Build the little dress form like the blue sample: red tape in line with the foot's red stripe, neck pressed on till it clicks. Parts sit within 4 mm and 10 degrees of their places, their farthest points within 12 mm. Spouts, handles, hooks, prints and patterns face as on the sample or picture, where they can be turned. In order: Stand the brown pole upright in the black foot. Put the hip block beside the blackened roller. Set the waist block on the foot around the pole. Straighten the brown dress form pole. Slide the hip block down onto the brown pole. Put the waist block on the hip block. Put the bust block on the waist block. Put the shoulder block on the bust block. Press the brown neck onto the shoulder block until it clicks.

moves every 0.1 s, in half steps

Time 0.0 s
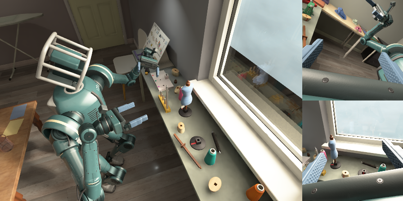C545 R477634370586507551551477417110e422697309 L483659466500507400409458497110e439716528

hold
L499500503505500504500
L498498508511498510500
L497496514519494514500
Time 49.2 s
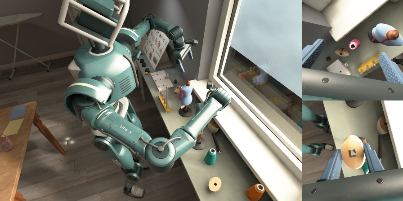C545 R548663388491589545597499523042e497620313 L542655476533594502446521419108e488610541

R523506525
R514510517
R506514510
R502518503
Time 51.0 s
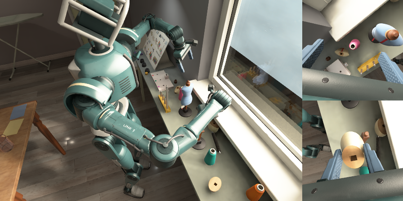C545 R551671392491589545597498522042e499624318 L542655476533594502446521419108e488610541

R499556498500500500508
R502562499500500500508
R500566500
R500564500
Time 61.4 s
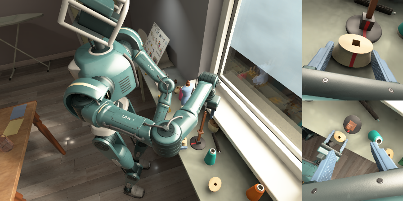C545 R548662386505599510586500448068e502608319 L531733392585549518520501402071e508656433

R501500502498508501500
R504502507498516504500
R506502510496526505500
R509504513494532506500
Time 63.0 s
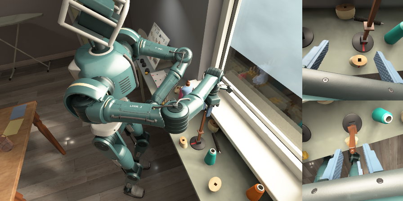C545 R553671395494600495522496403040e510610339 L526691401570571508503509400090e531619448

R498562497 L511402543503516524500e522404593
R496560498 L515404545503516524500e514414610
R498554497 L520406549501516523500e501420623
R498546497 L524410551501518523500e488436629
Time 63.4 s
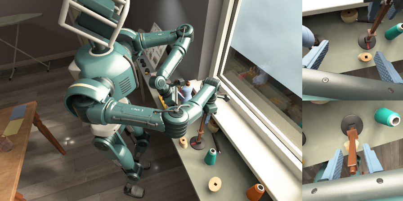C545 R552684394494600495522496403040e509616339 L529671411558582502489510401090e534600470

R499528498 L530418557501520523500e476458644
R500510500 L535430566499520524500
L541444576498520523500
L542456577498522523500
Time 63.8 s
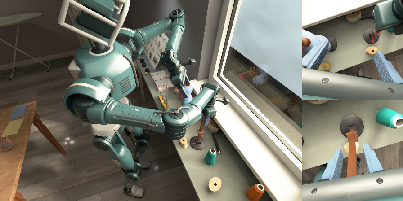C545 R552687394495600495522496403040e509618339 L536656425542591494473506404090e527593501

L538470566497520518500
L530484550497514514500
R499500498 L517494527
L506498510501502502500
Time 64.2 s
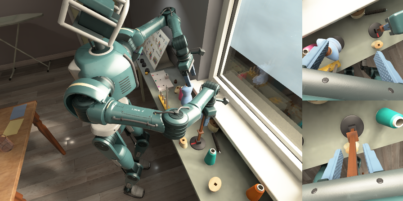C545 R552687394495600495522496403040e509618339 L542652435531594488463500407090e517596517

hold
R500500500
R500500500500500500460
hold
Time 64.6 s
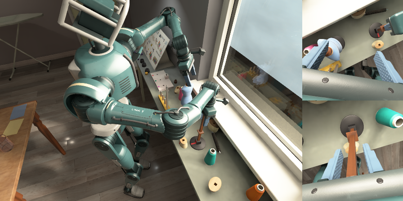C545 R552687394495600495522496403036e509618339 L542651435531594488463500407090e517596517

R500500500
hold
hold
hold
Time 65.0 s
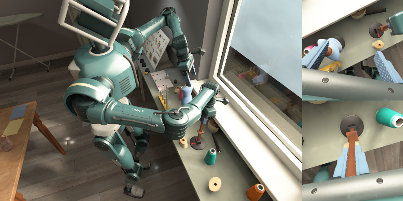C545 R552687394495600495522496403011e509618339 L542651435531594488463501407090e518596517

hold
hold
R494500494505500497500
R489500490507498493500
R488502489509498492500
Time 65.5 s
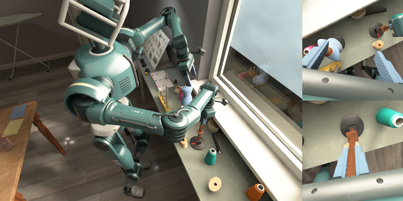C545 R551687393497600497522498403011e508618335 L542651435531594488463501407090e518596517

R491506489507500493500
R494512494
R499520498
R500528500
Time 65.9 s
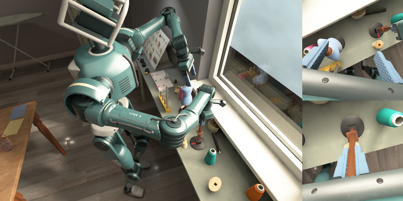C545 R550687391501600500522500402011e507618331 L542651435531594488463501407090e518596517

R499536498
R501540497
R501538497
R499532498
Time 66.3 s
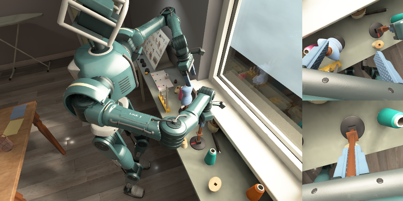C545 R550690391501600500522500402011e507620332 L542651435531594488463501407090e518596517

R499526498
hold
hold
R499530498
R499532498
R499534498
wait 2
R499518498
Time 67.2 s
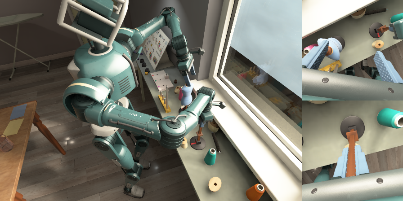C545 R550690391501600500522500402010e507620332 L542651435531594488463501407090e518596517

R499506498
R499502498
hold
hold
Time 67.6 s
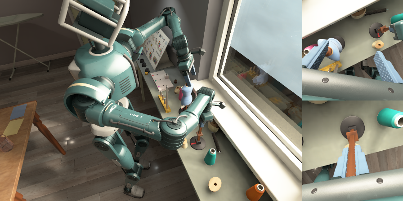C545 R550690391501600501522500402010e507620331 L542651435531594488463501407090e518596517

hold
R500502500500500500525
hold
hold
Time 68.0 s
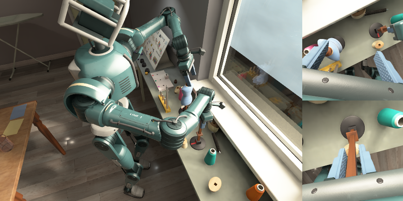C545 R550691391501600501522500402029e507620331 L542651435531594488463501407090e518596517

hold
hold
hold
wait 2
R518482503500500500540 L502494506
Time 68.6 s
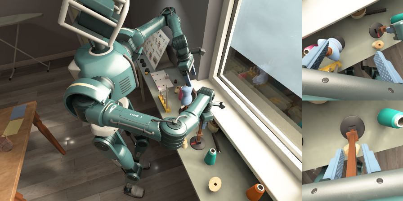C545 R550690391501600501522500402036e507620331 L542651435531594488463501407090e518596517

R538468511500500500540 L503488515
R558472532500500500540 L504484521
R566492551500500500540 L504484521
R550522570502498492540 L506486520
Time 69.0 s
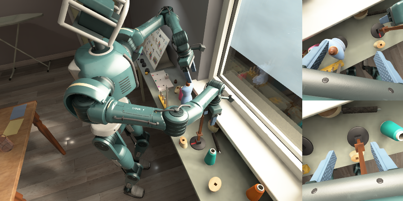C545 R562686399501600501522501402072e510618343 L543648440531594488463501407090e515595520

R527548580503498482536 L505486518
R513564565502498473500 L502490511
R510568546503496465500
R509562530506496461500
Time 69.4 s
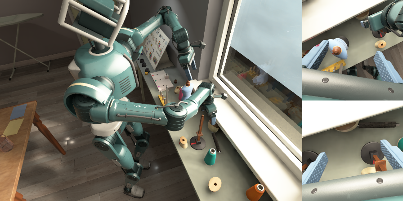C545 R565699411521598503524498403104e510624352 L544646442531594488463501407090e513595522

R509554521506496461500
R508546516504496462500
R507542515504496462500
R508538512504496462500
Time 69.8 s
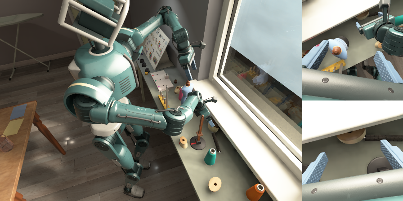C545 R567709415548588506524494403104e509630351 L544646441531594488463501407090e513595522

R506538510504498462500
R506536510502498463500
R505532511503496465500
R506524510502496470500e488534510
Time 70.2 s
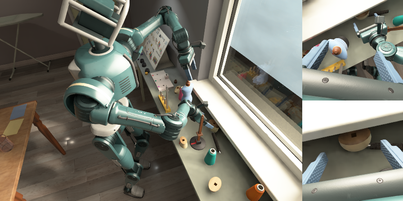C545 R568716416568572508523489403104e506638351 L544646441531594488463501407090e513595522

R504518507502498477500e491524513
R503508505501500487500e495512508
Re498508504
hold
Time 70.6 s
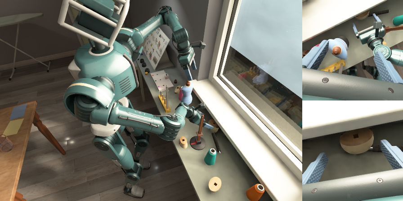C545 R569718417574567509522488403104e505642353 L544646441531594488463501407090e513595522

hold
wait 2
R499502498
R501502497
hold
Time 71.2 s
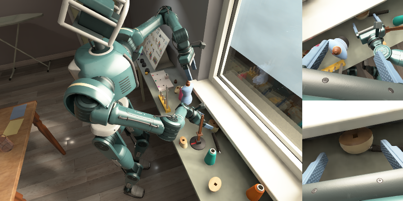C545 R569718417574567509522488403104e505642353 L544646441531594488463501407090e513595522

hold
hold
R517514496499498498500e500502512
R533530493e498508523
R542536495e493516530 Le500494500
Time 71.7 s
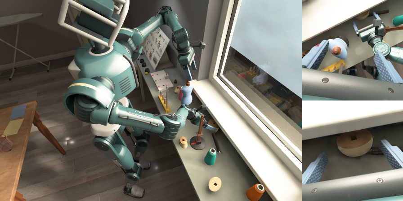C545 R572721416574566509523488403104e505642355 L544647441531594488463501407090e513596522

R539534498e489520535 L500500500
R534528502e488520536
R528522503502498499500e490518533
R517512504
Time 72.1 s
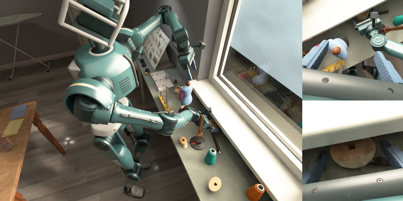C545 R580728416574566510523488403104e503647363 L544646441531594488463501407090e513595522

R507504500500500500500
hold
R499500498
hold
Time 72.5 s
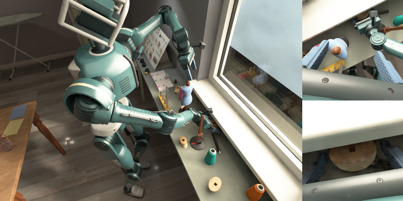C545 R581729416574566510523488403104e502647364 L544647441531594488463501407090e513595522

R500500500500500500460
R500500500500500500460
R500500500500500500460
R500500500500500500460
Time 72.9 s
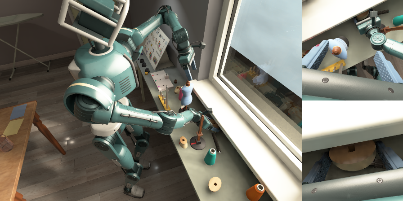C545 R581729416574566510523488403083e502647364 L544647441531594488463501407090e513595522

R500500500500500500460
R500500500500500500490
R500500500500500500490
R500500500500500500490
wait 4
R487490501 L500500500500500500492
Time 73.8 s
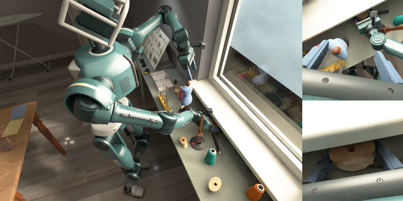C545 R580728416574566510523488403081e502647364 L544647441531594488463501407088e513595522

R472480501
R459472503
R450470504e514472467 L500500500500502500500
R444470505e515466476 L502500499499510498500
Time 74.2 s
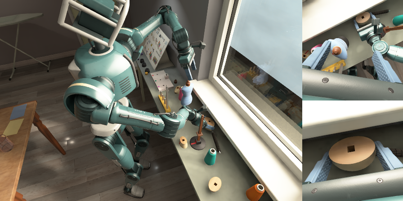C545 R571722417574566510523488404081e505643357 L544647441531594488462501408082e513595522

R444470505e514466481 L501500497500518496500
R452462502e513466480 L502500496500526493500
R465452501501502502500e513462480 L503500493500534493500
R478440500503504512500 L503498493501536490500
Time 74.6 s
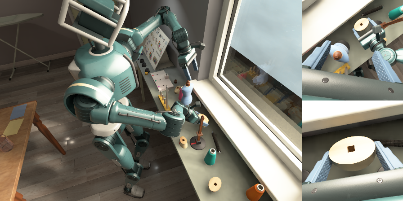C545 R562713418574567510523489403081e508635352 L544647440532593481443503418082e511596524

R483436499508508523500 L503498493500536488500
R483438499511510531500 L503498493499538487500
R479444497513512535500 L503498493499536487500
R473446498514512536500 L503498493500536486500
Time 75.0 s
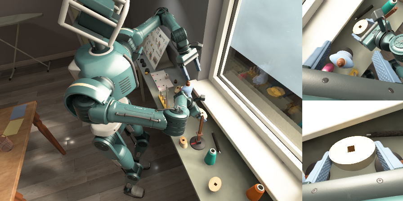C545 R558700417557581511517502402081e510624346 L545646439534589471424509435082e508599527

R468448499514510536500 L503500491500536486500
R463450498511510536500e500460478 L503500491502536484500
R460450497511512536500e498462475 L502498492501534483500
R458452498512512537500 L502498492501534483500e488504510
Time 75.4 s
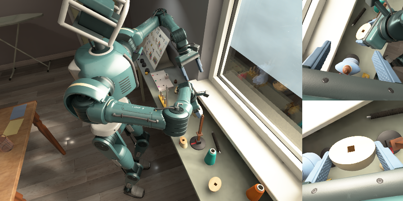C545 R549689417536592516508514401081e510616341 L545646437536585463411519457082e506601530

R457454496512512537500 L502498492500534481500
R456452498514512536500 L503496491500532481500
R453454497514512536500 L501500490501532480500
R457450496514512536500 L502498489500532478500
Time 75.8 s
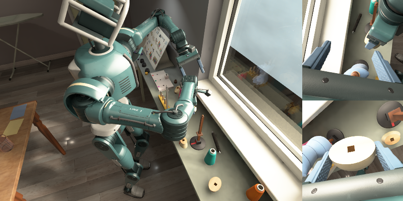C545 R540679416512596524495524403081e508612335 L546646435538580454407532480082e503602532

R461448494512510537500 L501498487500532478500
R467448486512510537500 L501498487500532478500
R474448478511512536500 L501498487502530477500
R484452468513512535500 L500498486503530475500
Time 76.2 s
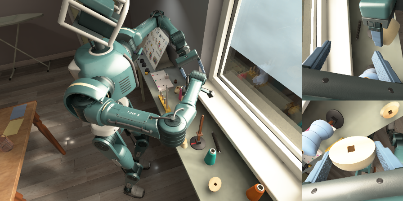C545 R533667413489594532481529406081e506612329 L546645432539574446412547501082e501604533

R492456462514512536500 L499498484503530475500
R505462456512512537500 L500498481501528476500
R514468455512510537500 L499498479501528476500
R519472455514510536500 L497498476502528473500
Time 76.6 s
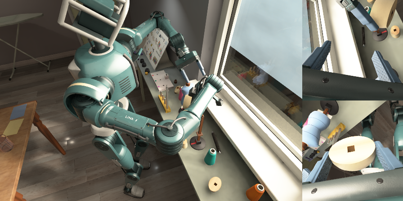C545 R535659403467584543465531412081e504614324 L546645428540568438424562520082e501605534

R520474454513512535500 L494496468502526473500
R522474453511512536500 L489496450502526473500e528492480
R522472453511512536500 L483498430503526472500
R522472453511510536500 L480498413502524470500
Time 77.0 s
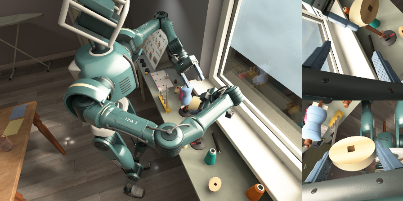C545 R540654393451569553450528418081e504617323 L543644416541560432444576534082e507605529

R521472455512510533500 L476496404502524470500
R518478462511508528500 L474496400502522470500
R514482467507506522500 L474496405500520471500
R509488480502504511500 L478498421501518476500e549506428
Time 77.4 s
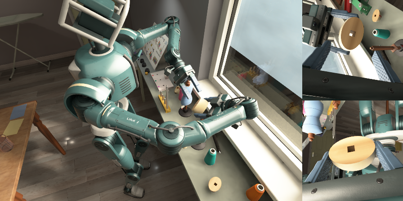C545 R543649385442555560441523422081e505618326 L538644396541553426467585542082e522607513

L485498443500512481500
R500500500500500500500 L491498470501506490500
R500502500 L496500491
hold
